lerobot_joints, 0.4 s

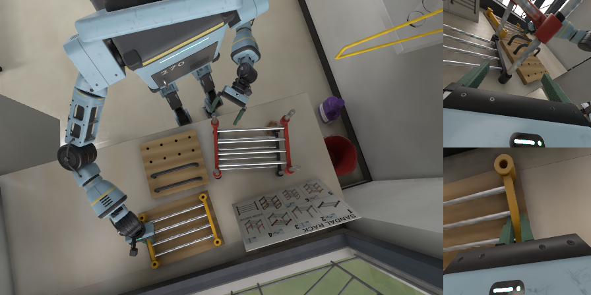R joints 58 51 -55 67 53 -50 26, 595 -492 25, 48 -9 -87, -18 -98 0, 14. L joints -14 21 -18 131 -116 39 -35, 286 52 113, 50 -83 -24, -74 -56 38, 110. Torso joints 489. Base. Camera 558 -104 1190, -14 7 -99, 49 87 -1
{"right_j1.pos": 58.4, "right_j2.pos": 51.2, "right_j3.pos": -54.9, "right_j4.pos": 66.8, "right_j5.pos": 53.3, "right_j6.pos": -49.7, "right_j7.pos": 26.3, "right_grip.pos": 13, "left_j1.pos": -13.8, "left_j2.pos": 20.6, "left_j3.pos": -17.8, "left_j4.pos": 131.5, "left_j5.pos": -115.7, "left_j6.pos": 38.7, "left_j7.pos": -34.6, "left_grip.pos": 100, "t1.pos": 489.0, "forward.pos": 0.0, "left.pos": 0.0, "turn_left.pos": 0.0}

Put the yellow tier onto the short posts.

{"right_j1.pos": 63.1, "right_j2.pos": 56.7, "right_j3.pos": -54.2, "right_j4.pos": 76.0, "right_j5.pos": 55.9, "right_j6.pos": -58.4, "right_j7.pos": 28.4, "right_grip.pos": 1, "left_j1.pos": -13.9, "left_j2.pos": 20.7, "left_j3.pos": -17.9, "left_j4.pos": 131.2, "left_j5.pos": -115.5, "left_j6.pos": 38.6, "left_j7.pos": -34.8, "left_grip.pos": 100, "t1.pos": 490.1, "forward.pos": 0.1, "left.pos": 0.1, "turn_left.pos": 0.0}
